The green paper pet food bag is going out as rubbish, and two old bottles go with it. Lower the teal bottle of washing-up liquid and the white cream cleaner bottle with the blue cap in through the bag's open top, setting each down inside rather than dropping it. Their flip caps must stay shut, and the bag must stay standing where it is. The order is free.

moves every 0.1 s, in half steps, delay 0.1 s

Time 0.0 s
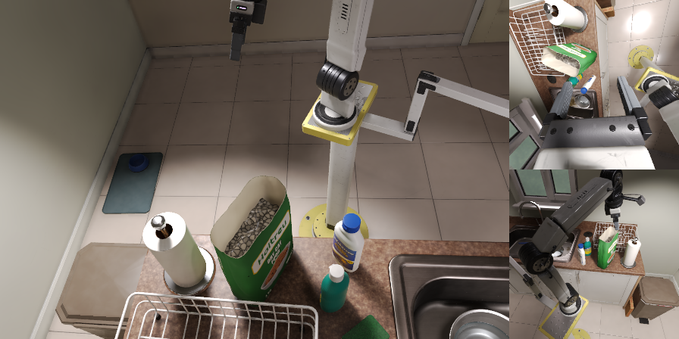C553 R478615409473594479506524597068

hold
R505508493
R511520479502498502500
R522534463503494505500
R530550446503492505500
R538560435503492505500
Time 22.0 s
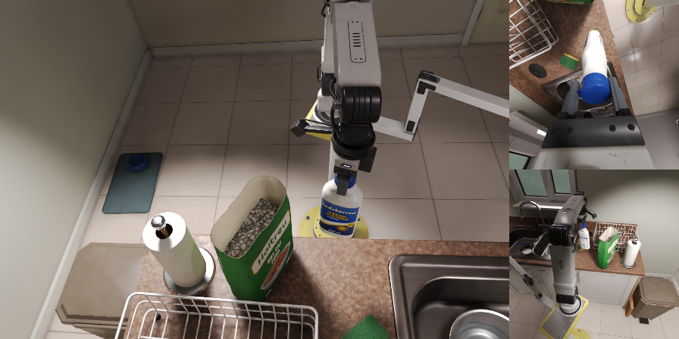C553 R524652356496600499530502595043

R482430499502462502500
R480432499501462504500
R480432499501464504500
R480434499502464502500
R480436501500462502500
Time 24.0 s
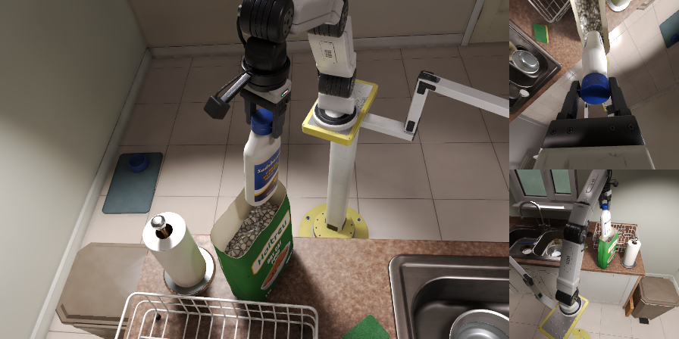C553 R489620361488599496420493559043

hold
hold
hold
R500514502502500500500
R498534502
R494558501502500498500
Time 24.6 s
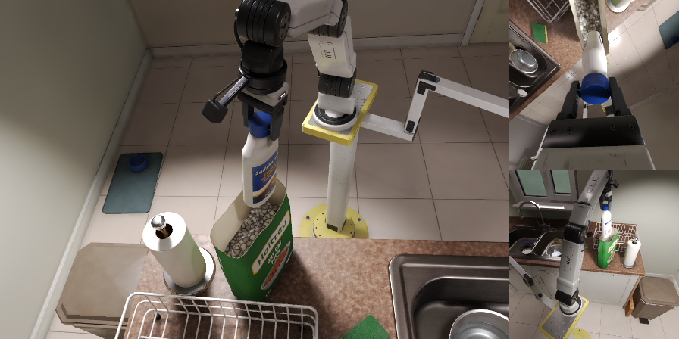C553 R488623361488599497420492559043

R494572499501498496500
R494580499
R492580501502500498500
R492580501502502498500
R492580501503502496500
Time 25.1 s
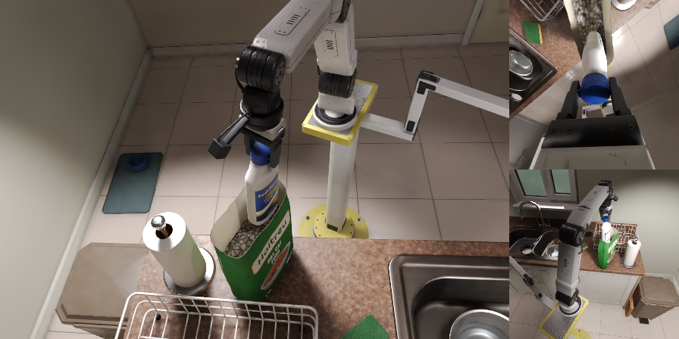C553 R486644361491600498419494558043

R494578501
R494580501503500496500
R496580501
R494580501502502498500
R494580501502502498500
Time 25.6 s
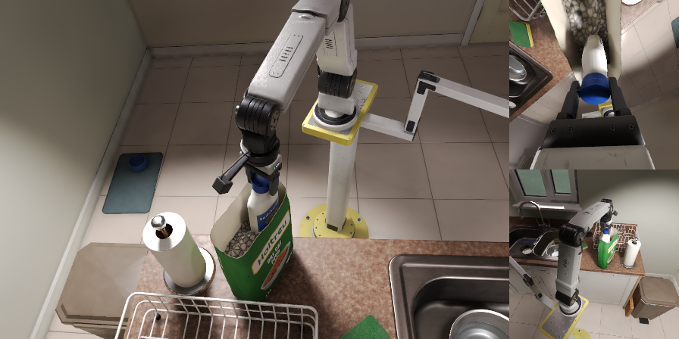C553 R485667361494600499419496559043

R496584499501502496500
R498584498
R498578500498500498500
R500570500499500496500
R502560498
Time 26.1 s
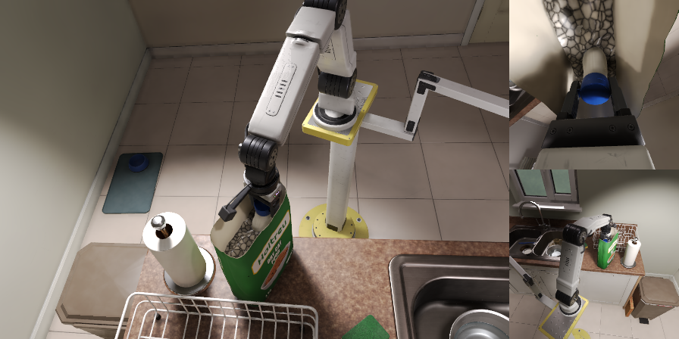C553 R484690362496600500420497560043

R502546498501500496500
R502530498
R502522500
R502520500
hold
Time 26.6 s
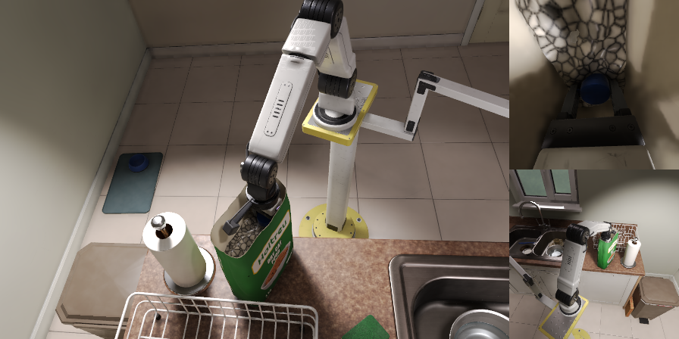C553 R484701362498600501420498560043

R500502498498500500500
hold
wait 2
R500504498498500498510
R500504498498500498508
R500504500498500500500
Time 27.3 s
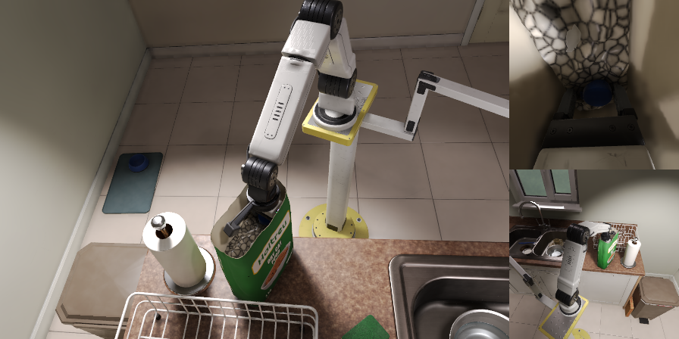C553 R484702361499600500420499560051

R500488500
R498468498
R495448491
R490436486500502500500
R490420486
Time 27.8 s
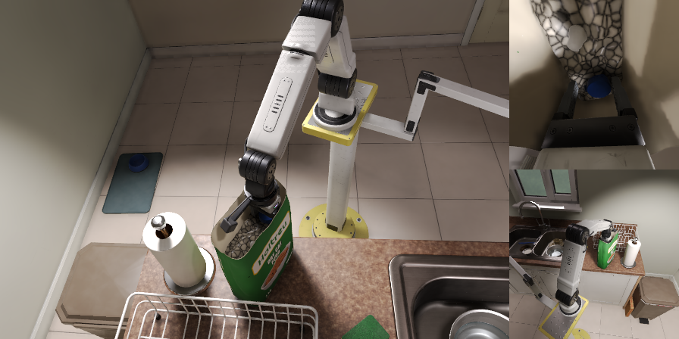C553 R483692360499600500421499561051

R494406489500502500500
R497400493493502503500
R500402500485504508500
R501410504476506511500
R503420507472506512500
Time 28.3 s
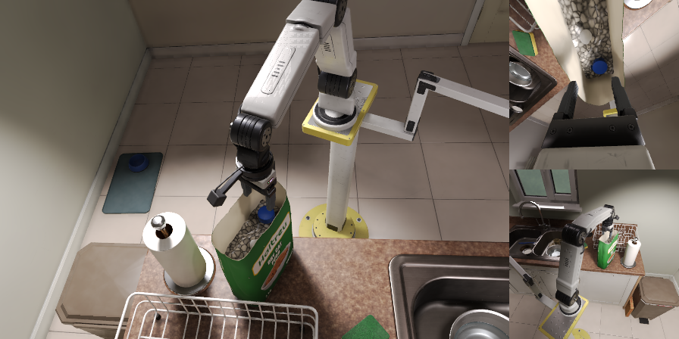C553 R482667358494599490423502563051

R503434505474506510500
R502448502481504507500
R500468502489502504500
hold
hold
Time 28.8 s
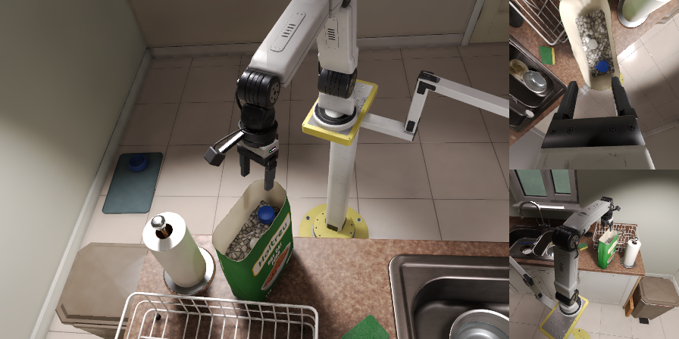C553 R483655359487596475424507565051

hold
hold
hold
hold
hold
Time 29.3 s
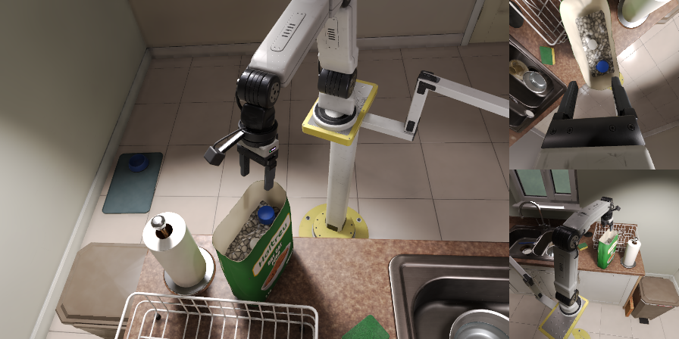C553 R483655359487596475424507565051

hold
hold
hold
hold
hold
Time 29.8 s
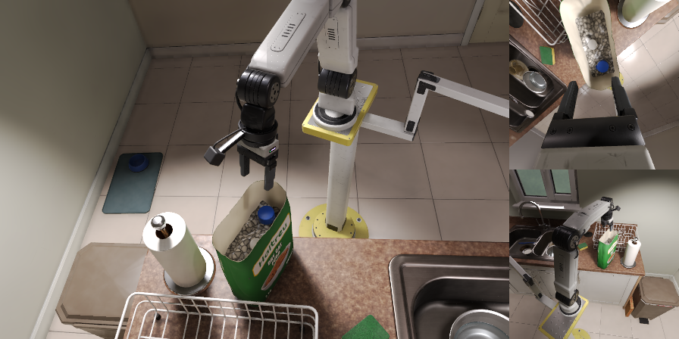C553 R483655359487596475424507565051

done
